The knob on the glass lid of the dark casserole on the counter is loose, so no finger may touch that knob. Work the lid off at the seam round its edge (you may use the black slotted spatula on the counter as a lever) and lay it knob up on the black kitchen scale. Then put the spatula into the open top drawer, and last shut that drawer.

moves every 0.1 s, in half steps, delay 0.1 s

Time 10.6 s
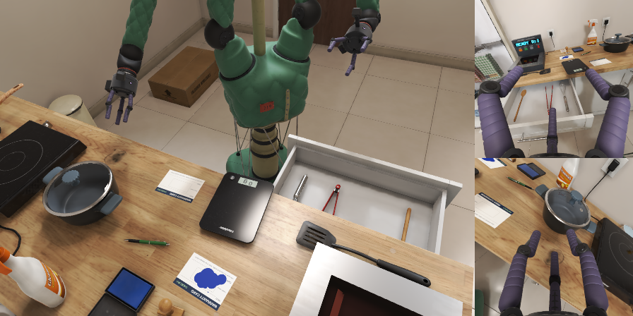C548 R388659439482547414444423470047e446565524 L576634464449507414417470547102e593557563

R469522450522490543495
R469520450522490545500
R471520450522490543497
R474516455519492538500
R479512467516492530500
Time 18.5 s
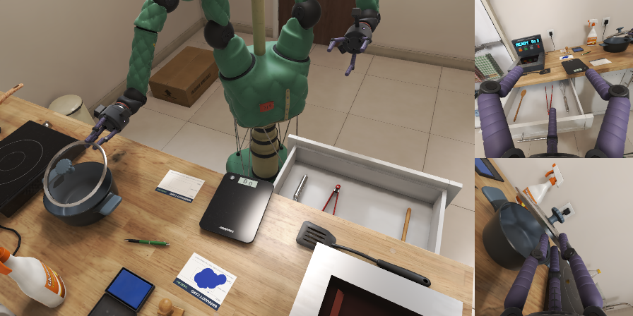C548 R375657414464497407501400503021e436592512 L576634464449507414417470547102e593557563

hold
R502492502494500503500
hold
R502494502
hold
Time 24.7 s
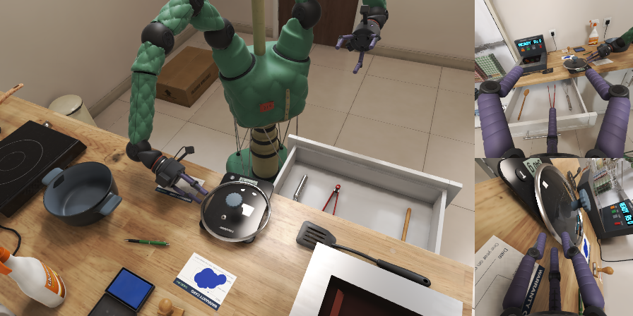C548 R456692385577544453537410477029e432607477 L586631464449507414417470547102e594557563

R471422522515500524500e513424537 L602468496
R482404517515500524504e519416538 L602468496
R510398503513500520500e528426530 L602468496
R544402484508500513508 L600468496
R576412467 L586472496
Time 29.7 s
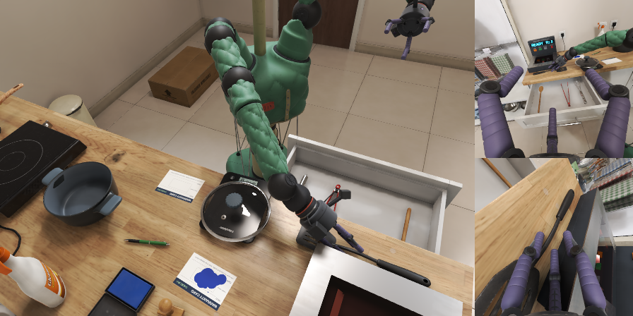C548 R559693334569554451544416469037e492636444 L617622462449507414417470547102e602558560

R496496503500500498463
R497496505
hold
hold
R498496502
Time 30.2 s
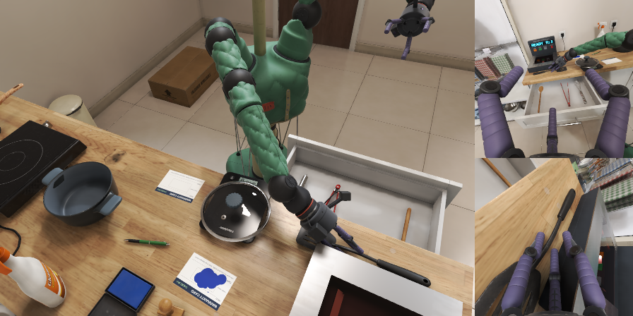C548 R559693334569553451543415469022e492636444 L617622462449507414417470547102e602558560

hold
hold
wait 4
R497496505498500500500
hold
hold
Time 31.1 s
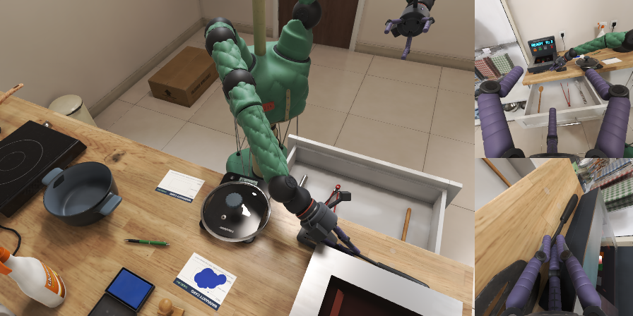C548 R559693334569553451543415469011e492636444 L617622462449507414417470547102e602558560

hold
R498496502
hold
hold
hold
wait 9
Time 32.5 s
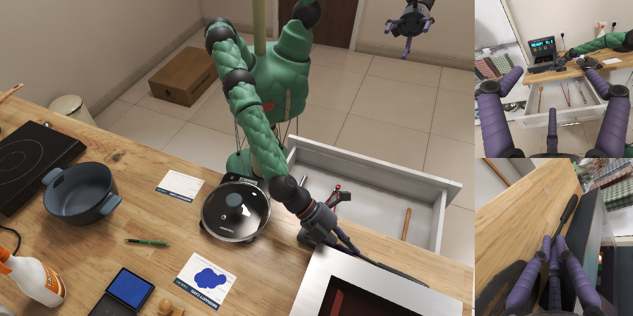C548 R559693334569553451543415470011e492636444 L617622462449507414417470547102e602558560

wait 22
R497490505
R495470511
R495446519
R495426525
R496422529
R497440523
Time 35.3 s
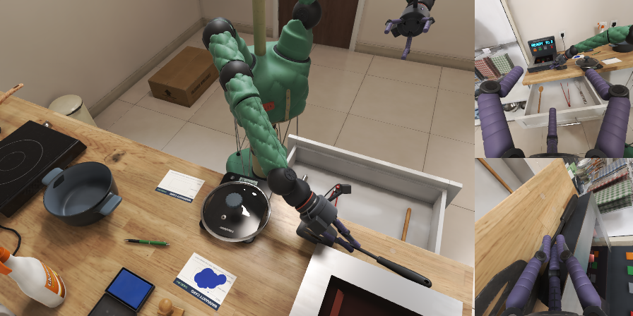C548 R559685337569553450543415470011e490626446 L617622462449507414417470547102e602558560

hold
hold
hold
hold
R496494503
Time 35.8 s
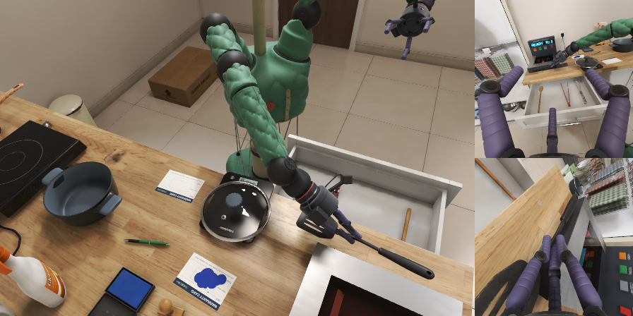C548 R559681338569553451543415470011e489622447 L617622462449507414417470547102e602558560

hold
hold
hold
hold
R498494502
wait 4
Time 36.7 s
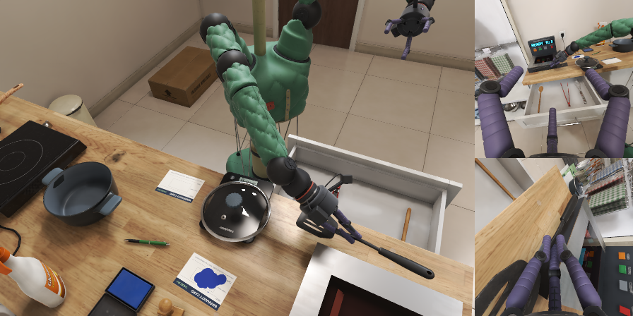C548 R559680338569553451543415470011e489622447 L617622462449507414417470547102e602558560

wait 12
R509492525502508500500
R523488551504518497500
R542482585508532497500
R555480609510542497500
R561480623512546496500
R562484625512548496500
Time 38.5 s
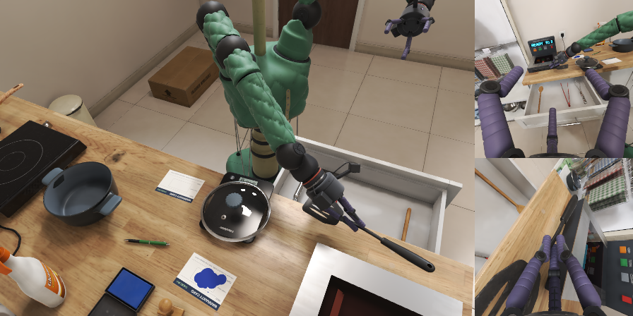C548 R565678350561554442536416460011e491608458 L617622462449507414417470547102e602558560

R559486621512550496500
R554490614512550496500
R549494606510550497500
R546498601510550497500
R543502593512550496500
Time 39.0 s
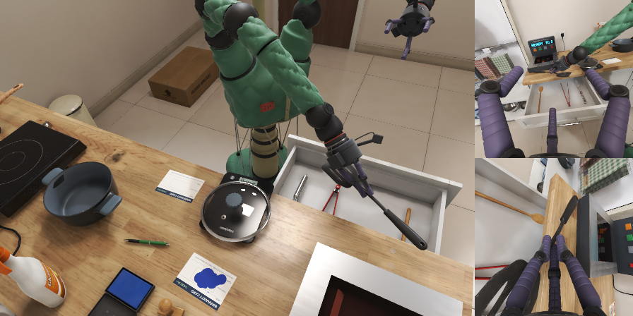C548 R577676372541557429518418445011e500595469 L617622462449507414417470547102e602558560

R540506587512550496500
R538508584512552496500
R538510584509552495500
R538508584509552495500
R537508582509550495500
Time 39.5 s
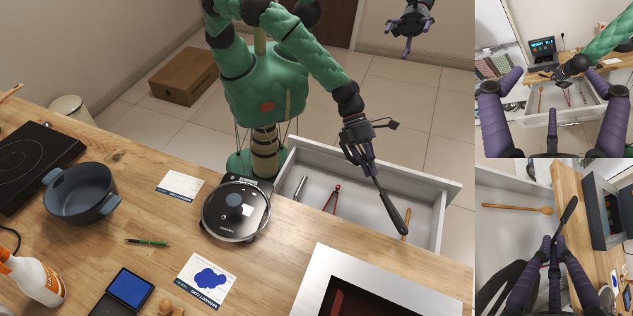C548 R585678388517562423495423437011e514593476 L617622462449507414417470547102e602558560

R534518574512546496500
R531530564512540496500
R520556544512532496500
R511580523512522496500
R499598494
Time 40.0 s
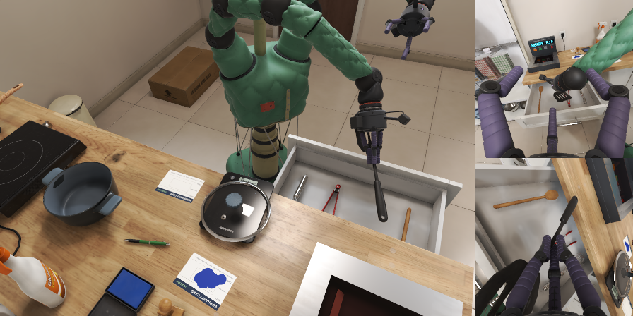C548 R591684401497567426475428435011e526599480 L617622462449507414417470547102e602558560

R494604471506504497500
R486594443502500500500
R483582424498500500500
R479566406492500501500
R476560396490500501500
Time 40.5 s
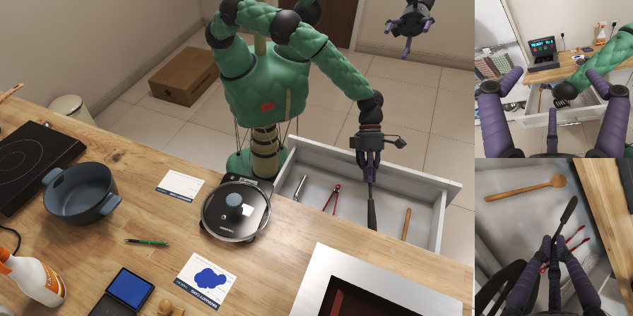C548 R590703393495570428472430434011e530614472 L617622462449507414417470547102e602557560

R475556392488498502500
R475554394488498502500
R477552406486498502500
R481552422484498502500
R486550443484498502500
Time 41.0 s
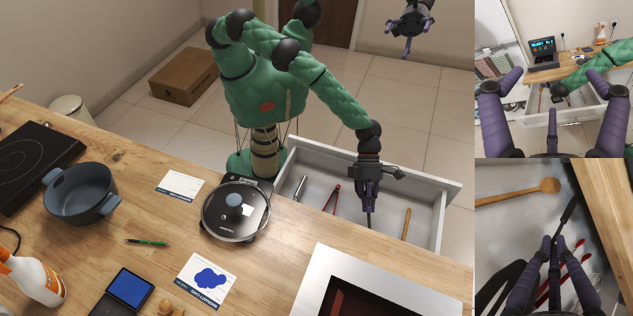C548 R586715373494565424473426439011e530633465 L617622462449507414417470547102e602557560

R491548463482498502500
R493548477482500502500
R494546485482500502500
R495540491484500502500
R495532493488498502523
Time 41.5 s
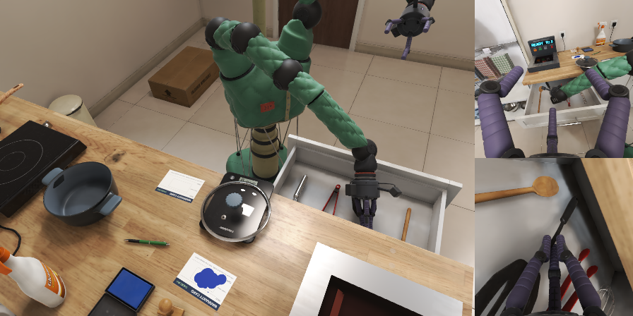C548 R585726366493556418475419447011e532648466 L617622462449507414417470547102e602557560

hold
hold
hold
R498498502498500500500
hold
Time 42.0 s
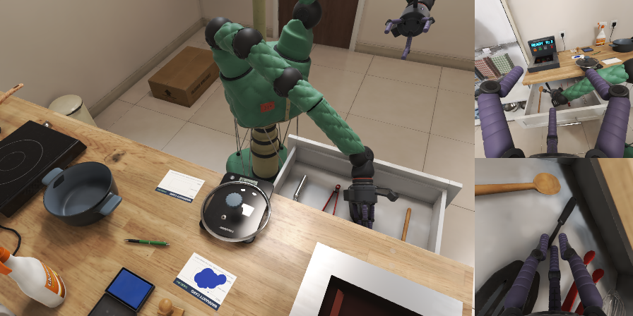C548 R584729365493553415476417450033e532652466 L617622462449507414417470547102e602557560

hold
hold
hold
R501474510
R507452519
R511422537500500502500
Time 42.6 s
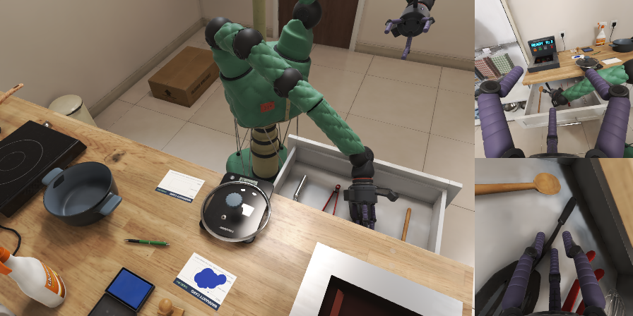C548 R585728365493552415476416451034e532650467 L617622462449507414417470547102e602558560

R514404555503500504497
R513396579506500511500e504388528
R509394598508500517496
R507400612509500521500
R504406619509502523500
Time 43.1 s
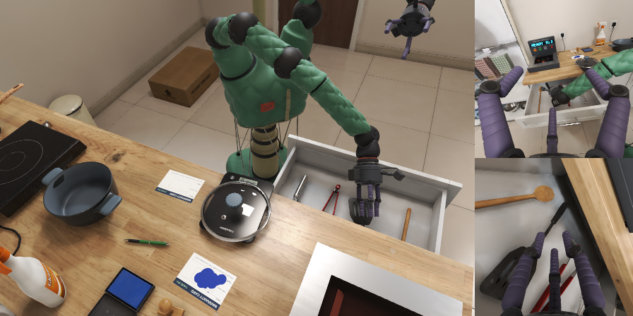C548 R588711378491554416481416449034e532628471 L617622462449507414417470547102e602557560

R499420625509502525496
R496436632509502525492
R489456641511502525500
R486474647511502525494
R483486652511502525500
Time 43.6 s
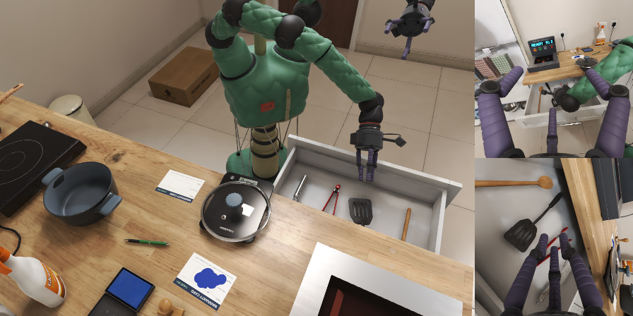C548 R588698402482556419494417444020e534611482 L617622462449507414417470547102e602557560

R481494654509500525495
R479496654509500525500
R479498654509502525496
R479500652511502525500
R478504650511502523500
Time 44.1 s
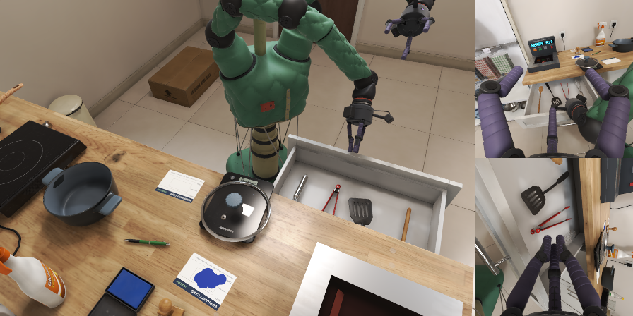C548 R585697431473558423506421439007e537603495 L617622462449507414417470547102e602557559

R478520634511502523500
R476542616509500521500
R473576584509500521500
R472604558509500519503
R472614532506502515503
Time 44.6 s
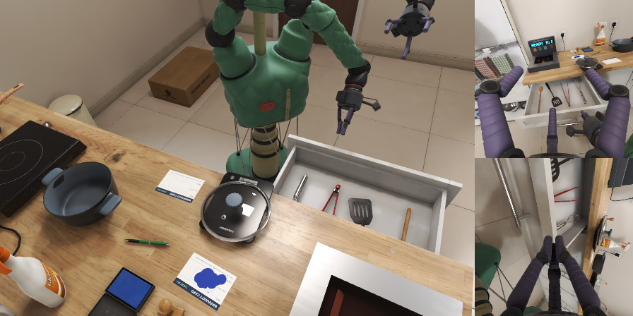C548 R581704454465558426517427434007e543607505 L617622462449507414417470547102e602557559

R469610512506502513503
R468582488
R465552468503500504497
R465526452
R462514443
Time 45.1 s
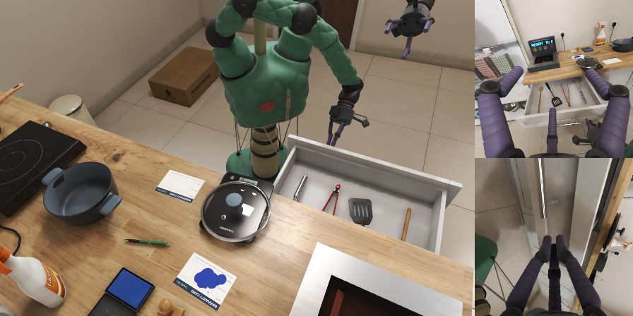C548 R575722454460557428522430432010e545618501 L617622462449507414417470547102e602557560

R456506429
R448502414
R439500397e450508430
R429502383
R427500379
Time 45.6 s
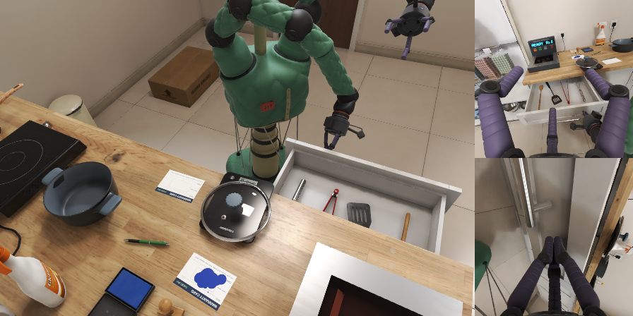C548 R567723439460557428522430432004e538618489 L617622463449507414417470547102e602557560

R427498377
R429498379
R429498379
R427496379
R427496377
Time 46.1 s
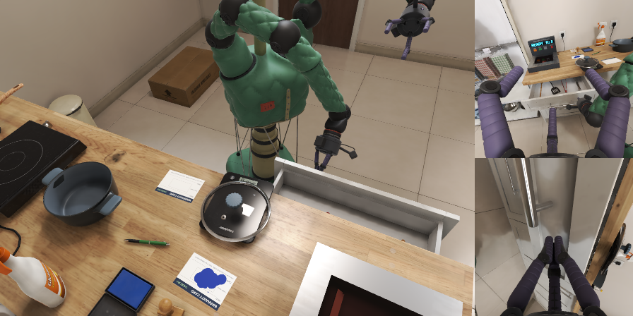C548 R554724415460558429522430432004e526619475 L617622462449507414417470547102e602557559

R427496377
R427496379
R430496385
R434496390
R442496403
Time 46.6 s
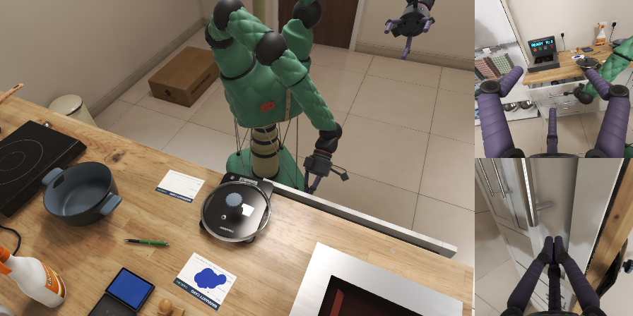C548 R541724392460558429522430432004e515622464 L617622462449507414417470547102e602557560

R450496416
R458496433
R469496450
R480494469
hold
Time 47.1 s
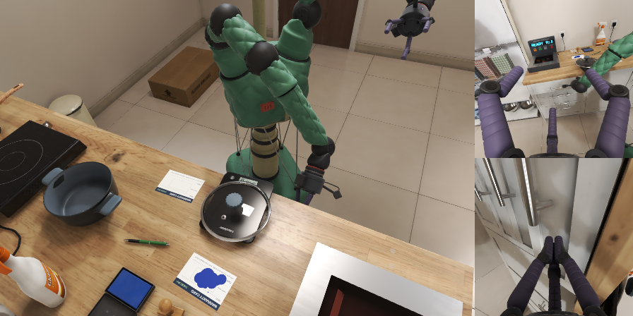C548 R532724377460558429522430432004e510625459 L617622462449507414417470547102e602557560

hold
hold
hold
hold
R495496497
R493496493
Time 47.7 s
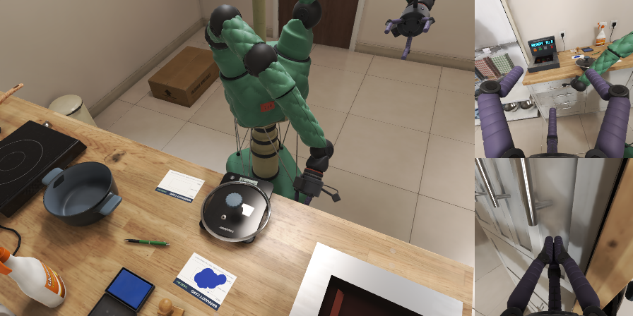C548 R532724376460558428522430432004e509625459 L617622462449507414417470547102e602557560

R490496489
R490496487
R490496487
R492496487
R492496489
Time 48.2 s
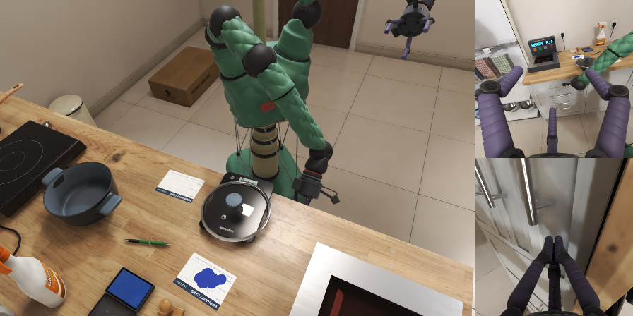C548 R530724374460557428522430432004e508626458 L617622462449507414417470547102e602557560

R492496489
R490496487
R490498487
R490498487
R488498486
